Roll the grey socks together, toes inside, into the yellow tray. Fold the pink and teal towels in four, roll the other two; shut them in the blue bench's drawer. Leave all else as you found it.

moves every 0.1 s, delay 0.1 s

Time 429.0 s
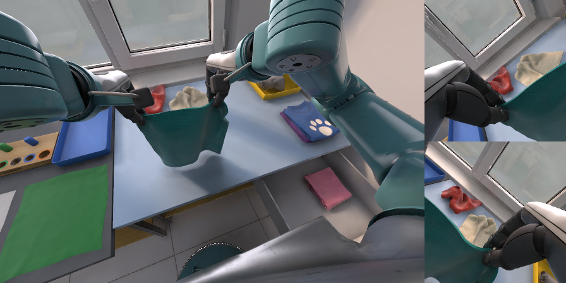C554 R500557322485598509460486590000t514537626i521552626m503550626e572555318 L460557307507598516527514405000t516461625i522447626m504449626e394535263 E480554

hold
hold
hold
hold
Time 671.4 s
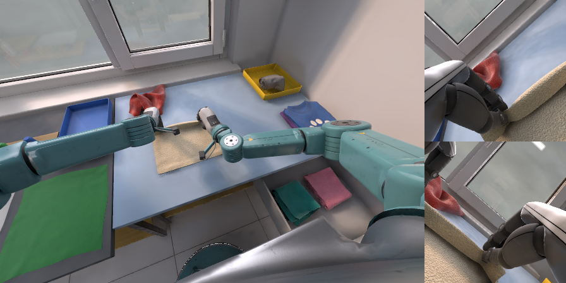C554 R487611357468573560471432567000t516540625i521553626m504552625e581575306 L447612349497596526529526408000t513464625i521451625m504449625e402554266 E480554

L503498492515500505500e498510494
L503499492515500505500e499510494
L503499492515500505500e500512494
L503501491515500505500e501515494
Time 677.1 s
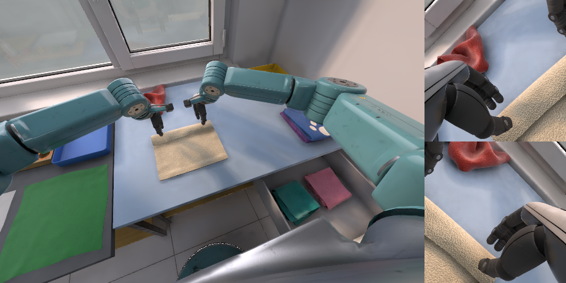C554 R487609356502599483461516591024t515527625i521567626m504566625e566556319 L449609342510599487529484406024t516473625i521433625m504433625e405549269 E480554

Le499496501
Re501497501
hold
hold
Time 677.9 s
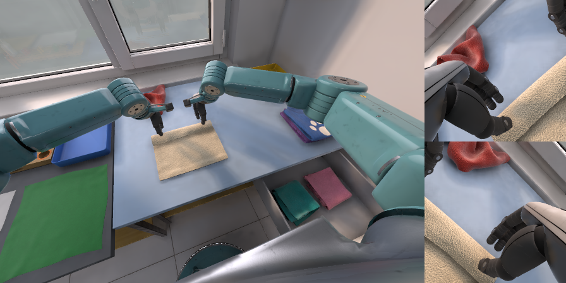C554 R487609356501599484461515591024t515527625i521567626m504566625e567555319 L449609342509599487529485406024t516473625i521433625m504433625e405548269 E480554

R499511503503500501500 L500512501503500501500
R500513502504500502500 L500513501504500501500
R500513500504500502500 L500512500504500501500
R500511499503500502500 L500510499504500501500
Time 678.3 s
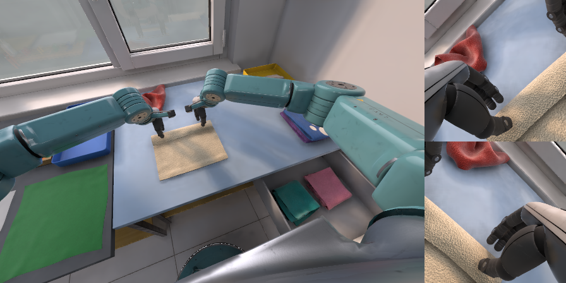C554 R487612358500599488461511591024t515527625i521567626m504566625e567558318 L449613343508599491529489405024t516473625i521433625m504433625e405551269 E480554

R500508498502500501500 L500508499503500501500
L500504499
hold
R501501500
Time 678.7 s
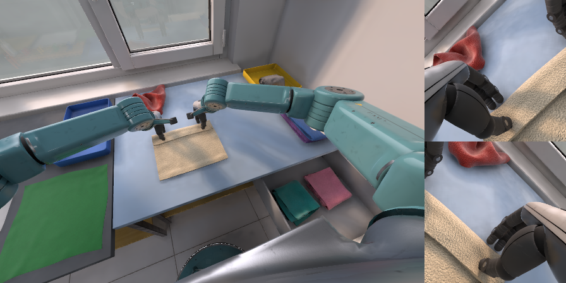C554 R487616357498600492460506592024t515528624i521567626m504566625e568560318 L449616343507600496529494405024t515472625i521433625m504433625e404553268 E480554

hold
Lt499501500
Rt500505500i500495500m500495500 Lt499495500i500505500m500505500
hold
Rt500505500i500494500m500495500 Lt500495500i500505500m500506500
Rt500505500i500494500m500495500 L500501500t500494500i500505500m500506500
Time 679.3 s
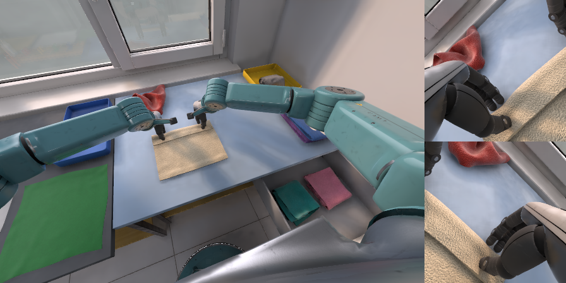C554 R487616357498600492460507592020t515529625i521564626m504564625e568560318 L449616343507600496530494405020t515471625i521436625m504436626e404553268 E480554

Rt500505500i500494500m500495500 Lt500494500i500505500m500506500
Rt500506500i500494500m500495500 Lt500493500i500506500m500506500
Rt500506500i500493500m500495500 Lt500492499i500506500m500506500
Rt500507499i500493499m500495500 Lt500491499i500507500m500506500
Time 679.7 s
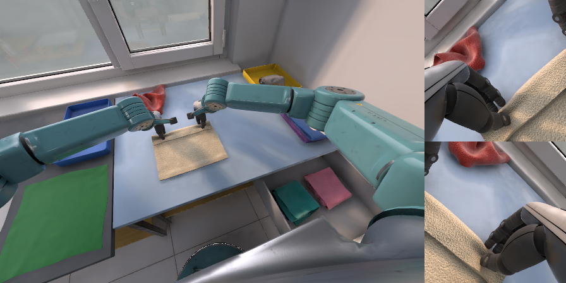C554 R487616357498600492460507592008t515534625i522557626m504557625e568560318 L449616343507600496530494405009t515466626i521441626m504443626e404553268 E480554

Rt500508499i499492498m500495500 Lt500492499i500507499m500507499
Rt500505499i499493498m500494500 Lt500496499i500508498m500508499
Rt500504499i499496499m500494499 Lt500492498i499506498m501504498
Rt500509498i499496499m500497499 Lt501484495i499510497m501506497
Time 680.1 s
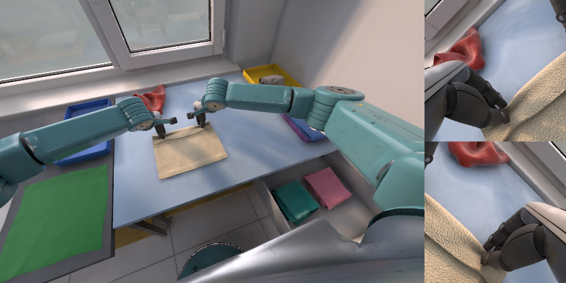C554 R487616357498600492460507592002t515536626i522553626m504553626e568560318 L449616343507600496530494405002t515463626i522446626m503447627e404553268 E480554

Rt501517495i499491497m501496497 Lt502477492i498514495m501508495
Rt502524492i499486494m501494496 Lt502475491i498515494
Rt502525491i499485494m501492496 Li498515494m501509495
hold
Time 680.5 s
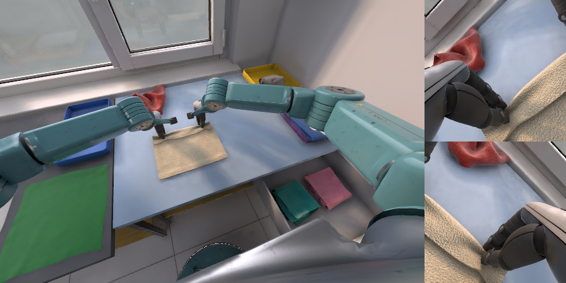C554 R487616357498600492460507592000t515537626i522552626m504552626e568560318 L449616343507600496529494405000t514463626i520448626m504448627e404553268 E480554

R500502500 L499502499
R500502499
hold
Rt502525491i496486494 L500502499
hold
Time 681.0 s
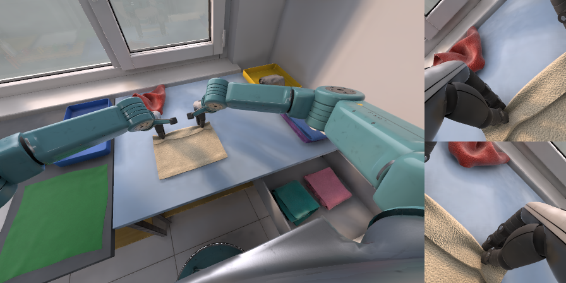C554 R487616357498600492460506592000t516538626i524551626m505552626e568560318 L449616343507600496529494405000t514463626i518448626m504448627e404553268 E480554

R501502499i497485494
R501502499 L500502499
hold
Rm500491496
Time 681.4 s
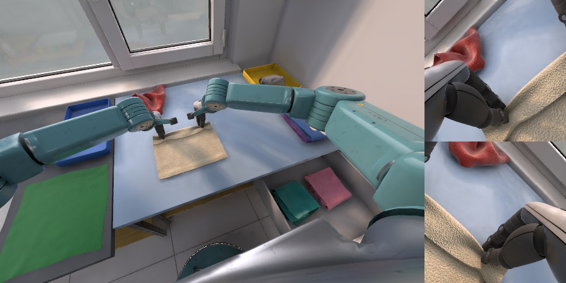C554 R487616357497600492460506592000t516538626i524550626m505552626e569560318 L449616342507600496530494405000t514463626i518448626m504448627e404553268 E480554

R500502499 L499502499
hold
Rt501525491 L500502499
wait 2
R499502503 L499501503
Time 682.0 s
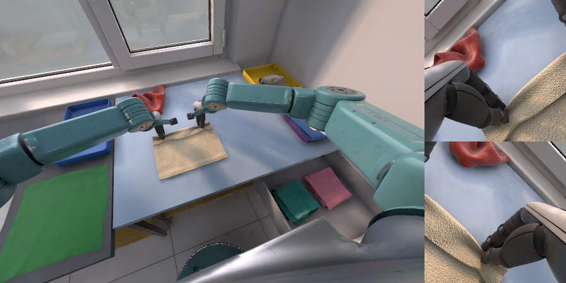C554 R487616357498600492460506592000t516538626i525550626m504551626e569560318 L449616342507600496530494405000t514463626i518448626m504448627e404553267 E480554

R498501507501500500500 L497500507
R496500512 L495499512
R494499516 L494499516
R494498517m500492496 L494498517501500500500
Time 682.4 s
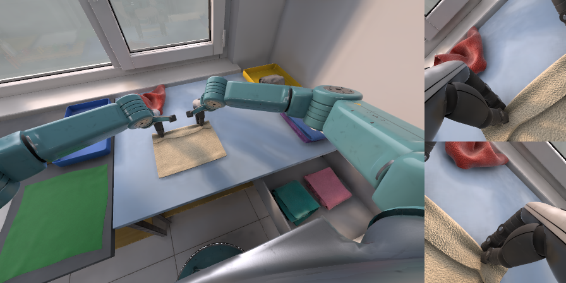C554 R486616360498600493460506592000t516538626i525550626m504551626e567560318 L448616345507600495530494405000t514463626i518448626m504448627e405553268 E480554

R494497516502500501500 L494497516502500501500
R496494510507500503500 L496495511507500502500
R499492504512500505500t501526491e511501498 L498492505512500503500e493498496
R501491500515500507500t501525491e517503496 L499491500515500505500e489499494
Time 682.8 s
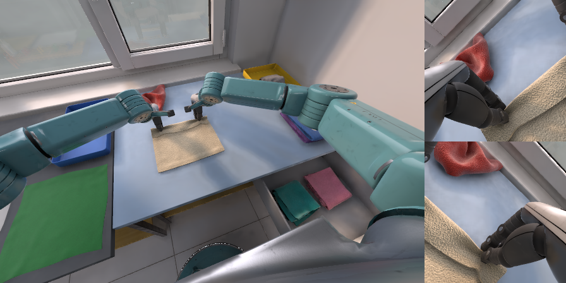C554 R484614365496600496460502592000t516539626i525550626m503549626e564559318 L446614351505600500530498405000t514463626i518448626m504448627e407553269 E480554

R501491498516500507500m502493496e517507495 L500490499516500505500
R501494496516500507500i495486494e516511493 L502494497517500505500
R502496494516500507500e515513491 L502496494517500505500
R503497492516500507500e514514490 L503497492517500505500
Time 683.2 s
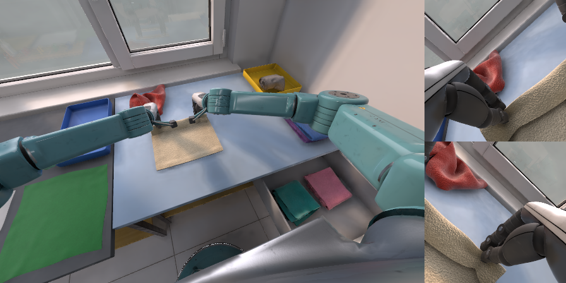C554 R484610365486597519461477589000t517539626i526550626m504549626e571562316 L446611351498597523529522407000t514463626i518447626m504448627e403553266 E480554

R503498492516500507500 L503497492517500505500
R503500492516500507500 L503499492516500505500
R503500490516500507500 L503500491517500506500
R504502489516500507500 L504503489517500506500
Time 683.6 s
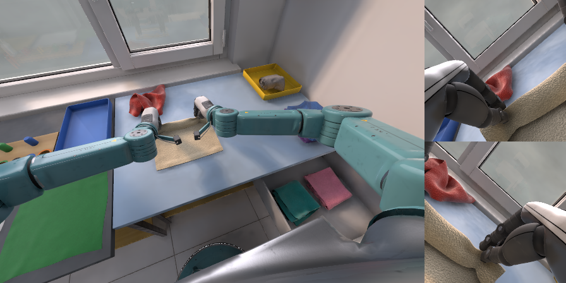C554 R485609362475587543466451580000t517539626i527549625m505549626e577569311 L447609349491587548526549417000t514462626i518447626m504448627e400559263 E480554

R505505488516500506500 L505505487516500505500e503517493
R505507486514500506500 L506507486514500504500e504515494
R505507485511500505500 L506508485512500504500e504515494
R506508485508500503500 L506508484509500503500e504514494
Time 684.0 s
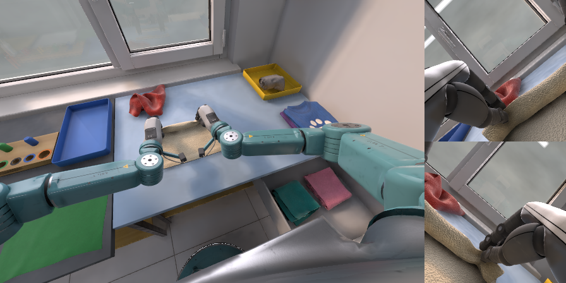C554 R486610358469575559470434569000t517539626i527549625m505549626e581577305 L448610344485575564522566428000t514462626i518447626m504448627e401567259 E480554

R505508485506500502500 L506508485506500502500t503476491e503511495
R504508488 L504508489
R503507493 L503507493
R501504497 L501504497
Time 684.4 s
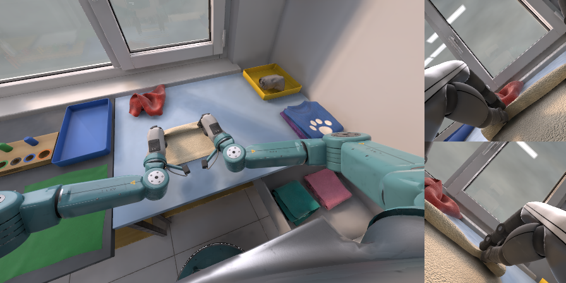C554 R489613352466568565473427563000t517539626i527549625m505549626e583581301 L451613338483568571520573435000t514462626i518447626m504448627e403571257 E480554

hold
hold
hold
R501500498 L500500498
R502500496e501498501 L501500496
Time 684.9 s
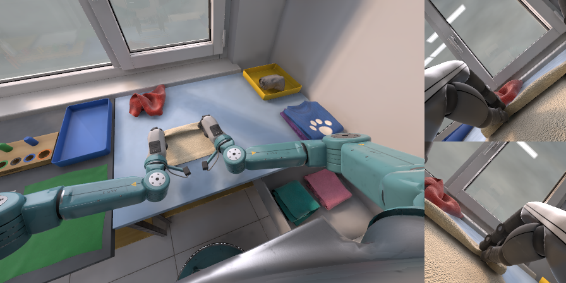C554 R489614352466568565473427563000t517539626i527549625m505549626e583581300 L451614338483568571520573435000t514462626i518447626m504448627e403572257 E480554

R502500495 L502500494
R502499496 L502500495
L501500497
hold
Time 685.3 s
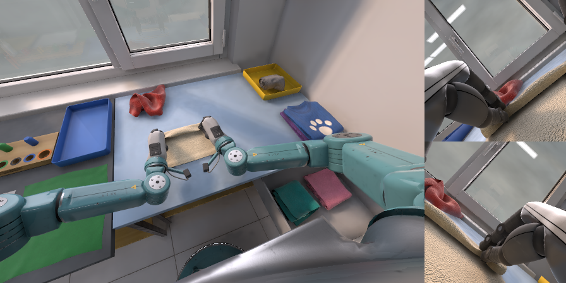C554 R490614350466568565473427563000t517539626i527549625m505549626e584581300 L451614336483568571520573435000t514462626i518447626m504448627e403573256 E480554

hold
R500499501494501497500i492487495 L500499501493500498500
R499497501487501495500t499516494i493492497m499498498 L499497502487500496500t502484494i502510496m500503497
R499497501484500494500t499500498i496504500m499509500 L499496502484500495500t502499498i503497499m500493499e492485505
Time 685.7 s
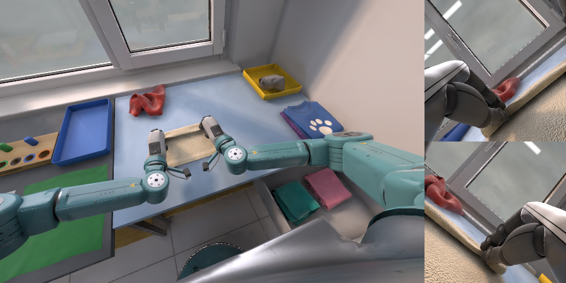C554 R490614350469573561471432567000t516540626i523550626m505549626e584580301 L451614336485573567521568430000t514462626i518447626m504448627e402572256 E480554

R500498500484499493500t500488499i499514500m500518501 L500498500483500495500t501510499i503488500m500490498e494484506
R500499500484500493500t501487498i499517500m500516500 L501499500483500495500t500512499i501486500m500487499
R500499499484500493500i499514499 L500499500483500494500t500511500i500489499m500491500
R500500499484500493500t500495499i500507499m500502499e494484513 L500500499483500494500t500505500i500496499
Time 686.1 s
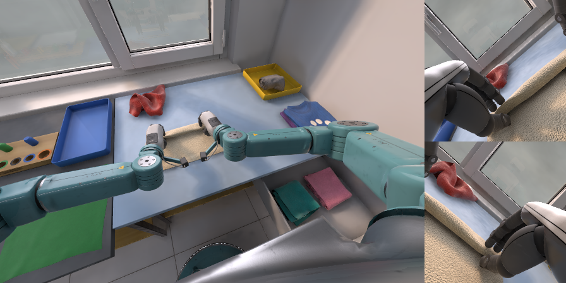C554 R490614349476588542466452581020t515529624i521563626m504566626e583575305 L452614335491588547526548416020t515471624i521435626m504436625e400566258 E480554

R500501500484500493500t500499500 L500500500483500495500t500501500i500500499m500499500
R500502501483500493500i500499500 L500502501483500495500i500501500
R499502501483500493500 L500502502484500495500e501487507
R499501502484500493500i499500500 L500502502484500495500
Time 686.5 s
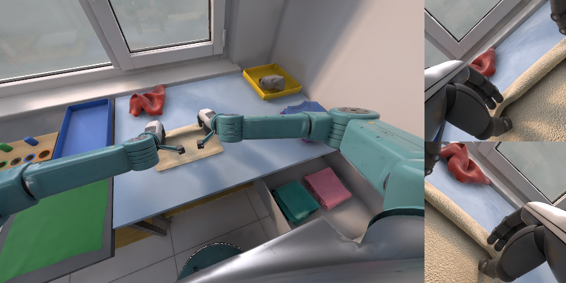C554 R490615349485596523462473589025t515527624i521567625m504567625e580569310 L452614334497596527529527408025t515473624i521433625m504433625e399561260 E480554

R499501502485500494500i500499500 L499500502484500495500
R499500501490500496500i501500500 L500500501490500497500
Ri501500500 L500500500
Lm500501500
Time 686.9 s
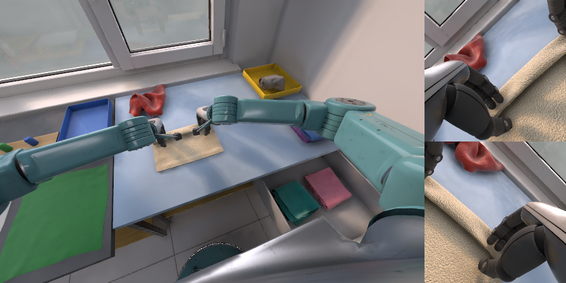C554 R490615348493600503461494592024t515527624i521566625m504567625e576565314 L452615334503600507529506405025t515473624i521433625m504433625e400557263 E480554

hold
hold
R500497501498500499500 L499497501498500499500
R500493503496500498500 L498493503496500498500
R498489507494500498500 L497488507494500498500
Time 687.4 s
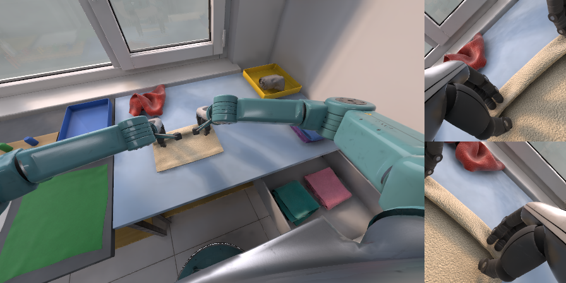C554 R490614348494600502461496592025t515527624i521566625m504567625e576564314 L452615334503600506529505405024t515473624i521434625m504434625e400557263 E480554

R496487511492500497500 L496487511492500498500
R495488515491500496500 L494489515491500497500
R494492517492500496500 L493492516491500497500
R495495515493500497500 L495494514492500498500
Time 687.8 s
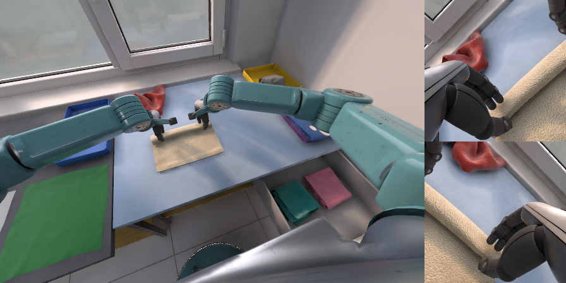C554 R489610352498600491461508592024t515527624i522566625m504566625e571560317 L450610338507600495530493405024t515473624i521434625m504434625e401553266 E480554

R496496510495500498500 L497496511495500499500
R498497505 L499497506498500499500
R499499502 Le500496501
L500500500
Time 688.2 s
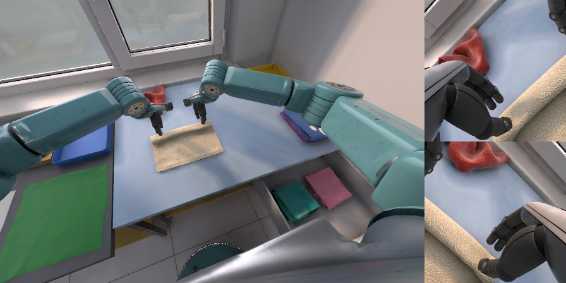C554 R487608356501599483461516591024t515527624i522566625m504566625e566558319 L449608342509599487529484406024t515473624i521434625m504434625e405551269 E480554

hold
hold
R499502501t500504500i500496500m500496500 L499502501t500496500i500504500m500504500
R499503504499500500500 L499504503499500500500t500495499i500502500m500501500
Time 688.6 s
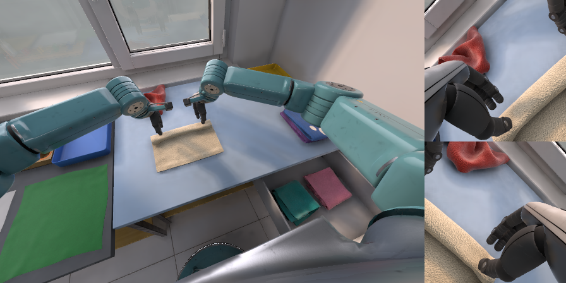C554 R487608357501599484461515591024t515527624i522566625m504566625e566558319 L449608343510599487529485406024t515473624i521434625m504434625e405550269 E480554

R498505506t500499500i500499500m501500500 L498506505t500499500m500501500
R498507506499500500500t500504499i499497499m500499499e494498502 L498508505499500499500t500498500i500502500m500501500
R498510503t500501500i500499500m500499500 L499510503499500499500t501492498i500506498m500503499
R499510501t500503500i500497500 L500510501t500501500i500501500m500500501
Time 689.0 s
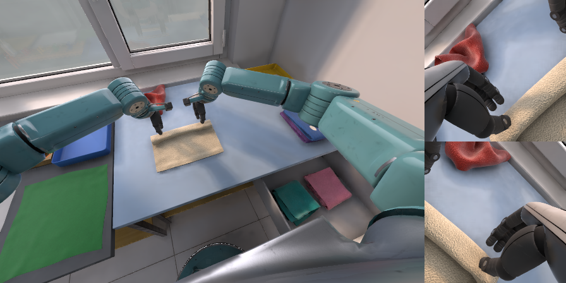C554 R487611359502598482461517591018t515530624i521562625m504564625e564558319 L448611344510598485529483406018t515469624i521437625m504437625e406551269 E480554

R500511499t501508498i500494498m500497499 L501510499501500501500t500495498i500503499m500502499
R501511498501500500500t501515495i499489496m500494498 L501510498502500501500t499503501i500498501m500500501
R501509499502500501500t499498501i500503501m500500501 L500509498502500501500t500498500i500501500m500501500
R501506500503500501500m500502501 L500507499502500500500t501494499i500503499m500502499
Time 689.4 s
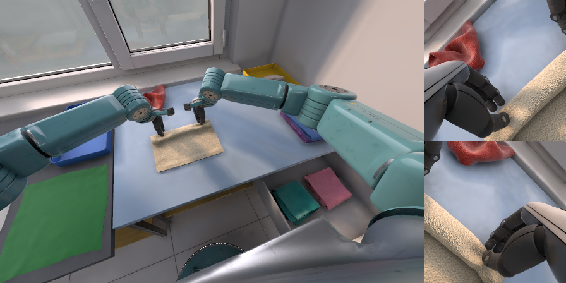C554 R487615358502599483461516591002t516540621i521555623m504559624e564560318 L448615344509599487529484406013t515467623i521439625m504438625e407553269 E480554

R501504499t499490503i501508502 Lt500502501i500499501m500499500
Rt499493501 Lt499505501m500499500
Rt499495501i500501500 Lt499507502i500497501
Rt499496501i500499500
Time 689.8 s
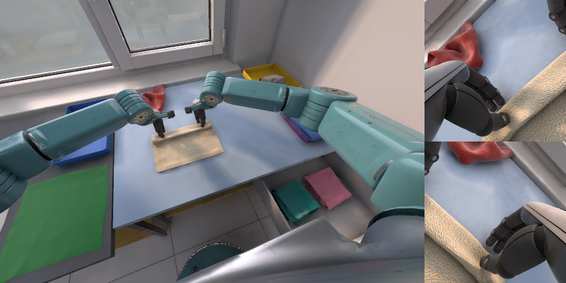C554 R487616358501599485461514591017t515531624i522563625m504562625e565561318 L448616344509599488529486405014t516467624i521438626m504438625e406554269 E480554

Lt499504501
R500501500
Rt500504500i500497500m500497500 Lt499496500i500504500m500503500
Rt500507499i500495500m500496500 Lt500494500i500505500m500504500
Rm500496500 L500501499i500505500m500504500
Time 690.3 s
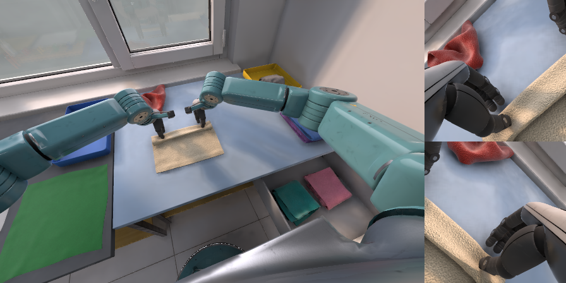C554 R487616358501599485461514591017t515529625i521562625m504562625e565561318 L448616344510599488529486405016t516469625i521438625m504438625e406554269 E480554

R500501500t500507499i500495500m500496500 Lt500494500i500506500m500504501
Ri500495500m500496500 Lt499494500i500506500m500504501
Ri500495500m500495500 Lt499494500i500506500m500505500
Rt500505500i500494500m500495500 Lt499492499i500507499m500506499
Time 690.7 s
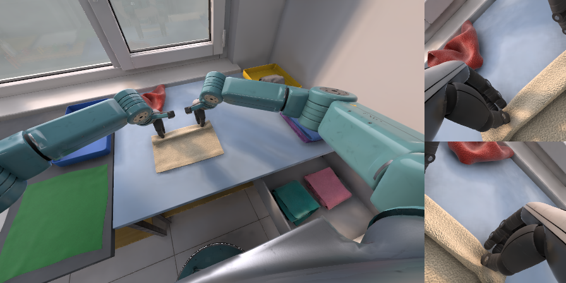C554 R487616358501599485461514591006t515535624i522556626m504557625e565561318 L448616344510599488529486405005t516464625i521445626m504443626e406554269 E480554

Ri500494499m500495500 Lt500496498i500507498m500507499
Rt500501499i499493498m500494499
Rm500493499 Li499503499m500507499
Rt500506498i499497499m500498499 Lt500489497i499505498m500502498
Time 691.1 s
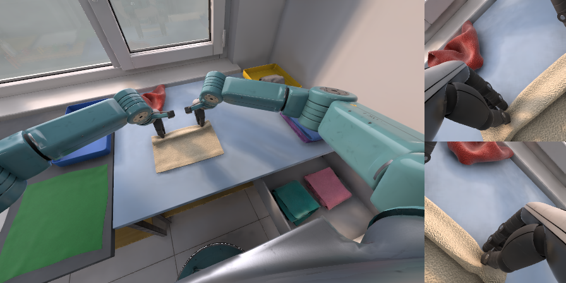C554 R487616358501599485461514591000t516536625i522550626m504552626e565561318 L448616344510599488529486405002t516465626i522449626m504448626e406554269 E480554

Rt500512497i499495498m500498498 Lt500484496i499508497m501502498
Rt501517495i499493497m500498497 Lt501479494i499511496m501504497
Rt501516495i499492496m501496497
Lm500505497
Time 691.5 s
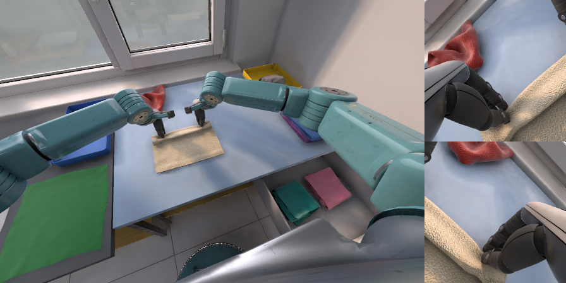C554 R487616358501599485461514591000t516540624i521549625m504550625e565561318 L448616344510599488529486405001t516464626i522448626m504448626e406554269 E480554

hold
R500500499i500491497 L500502499
hold
L500502499
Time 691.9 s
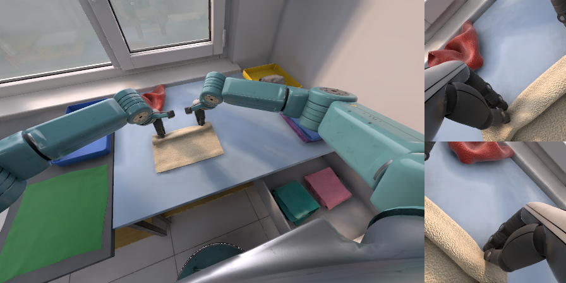C554 R487616358501599485461514591000t514542623i521550625m505549624e565561318 L448616344510599488529486405000t516464626i522449626m504449625e406554269 E480554

R500500499
L500501498
R501500499
hold
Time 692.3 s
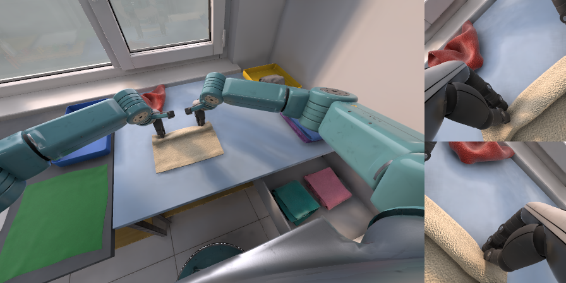C554 R487616358501599485461514591000t515542623i522549625m505549624e565561318 L448616343510599488529486405000t516464626i522449626m504449625e406554268 E480554

hold
R500498500
R500496499t501507498i499495498m500501500
R500494499t501498500i499504500m499508501
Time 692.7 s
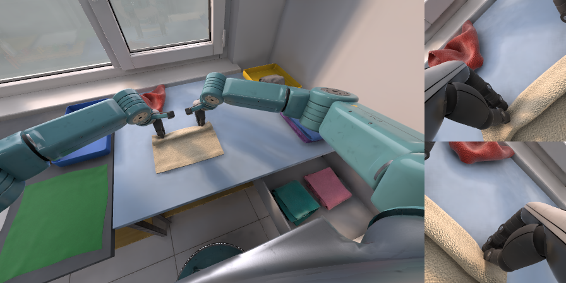C554 R487616357501599485461514591000t515542623i522549625m505549624e566561318 L448616343509599488529486405000t516464626i522449626m504449625e406554268 E480554

R501493499t500489501i499512500m499514502
R501492499501500501500t500487501i499509499m500511501
R501492499502500501500i500511500m500508501
R500494499502500501500m500504500
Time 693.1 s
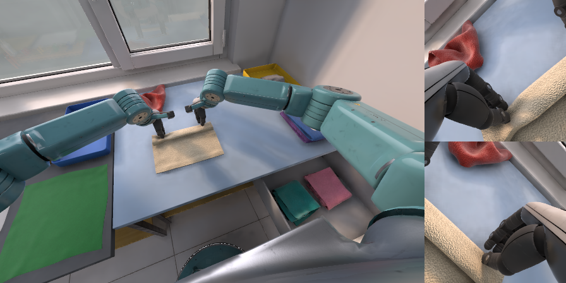C554 R487613357500599486461513591010t515534624i521558625m504561625e567560318 L448616343510599488529486405000t516464626i522449626m504449625e406554268 E480554

hold
R500499500501500500500
hold
hold
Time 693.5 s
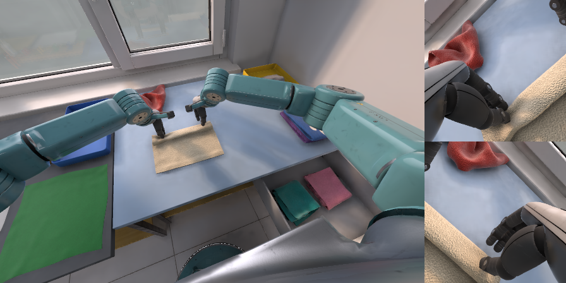C554 R487611357499599488461511591020t515529624i522564625m504564625e568560318 L448616343510599488529486405000t516464626i522449626m504449625e406554268 E480554

hold
R500502500
R500504500
R500506500501500501500
R500508500
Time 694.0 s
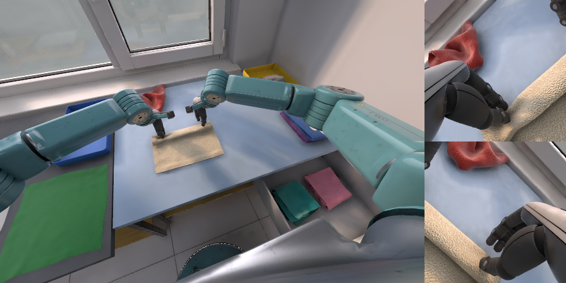C554 R487612357499599489461510591020t515529624i522564625m504564625e568560318 L448616343509599488529486405000t516464626i522449626m504449625e406554268 E480554

R500509500502500501500
R499508500
R500507499502500501500
R500505500
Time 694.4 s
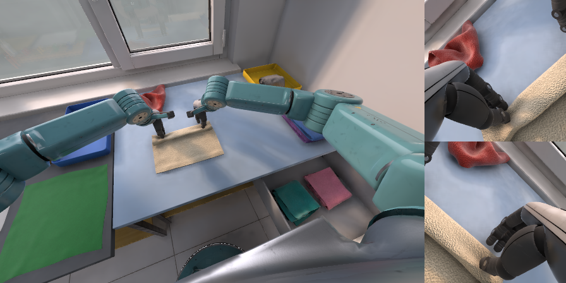C554 R487615357498600491461508592020t515529624i522564625m504565625e568562317 L448616343509599488529486405000t516464626i522449626m504449625e406554268 E480554

R501504500501500500500 L501502500
hold
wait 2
Rt500505500i500495500m500495500
hold
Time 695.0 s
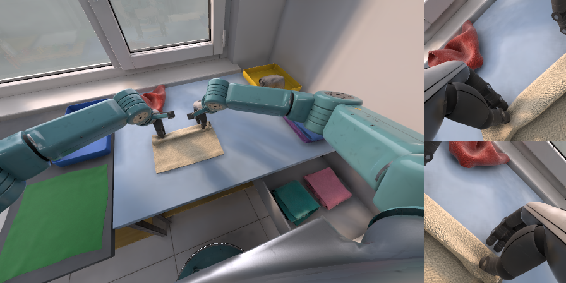C554 R487616357497600492460506592020t515530624i522564625m504565625e569563317 L449616343509599488529486405000t516464626i522449626m504449625e406554268 E480554

Ri500495500m500495500
Rt500505500i500495500m500495500
Rt500505500i500495500m500495500
Rt500503500i500494500m500495500
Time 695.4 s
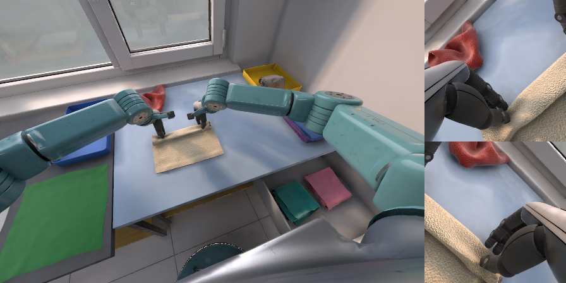C554 R487616357498600492460506592011t515532625i522559626m504559625e569563317 L449616343509599488529486405000t516464626i522449626m504449625e406554268 E480554

Rt500500499i499493500m500494500
Ri499493499m500494499
Ri500492498m500494499
hold
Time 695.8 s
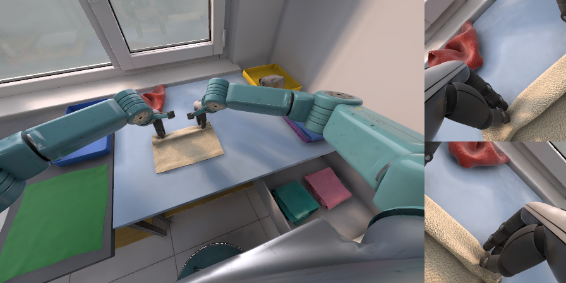C554 R487616357497600492460506592006t515532625i521553626m504552626e569562317 L449616343509599488529486405000t516464626i522449626m504449625e406554268 E480554

Rt500507498i499495498m500499499
Rt500512497i499494497m500499498
Rt501515496i499492497m500498498
hold
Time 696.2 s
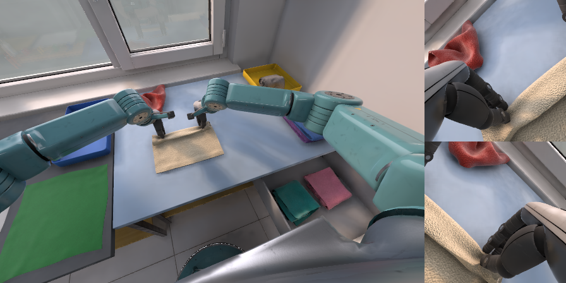C554 R487616357497600492460506592001t516533624i521549625m504549624e569563317 L449616343509599488529486405000t516464626i522449626m504449625e406554268 E480554

hold
R501503500t501514496i498492497m501497499
R501503499m501497499
Ri499492497
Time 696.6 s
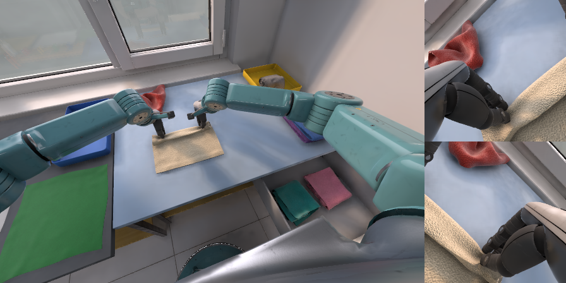C554 R487616357497600492460506592000t516534624i521548625m504549624e569563317 L449616343509599488529486405000t516464626i522449626m504449625e406554268 E480554

Rt501514496
hold
R501503499t501515496m500496499
Ri498491496
R501503499
R501503499t500515495m500495498
hold
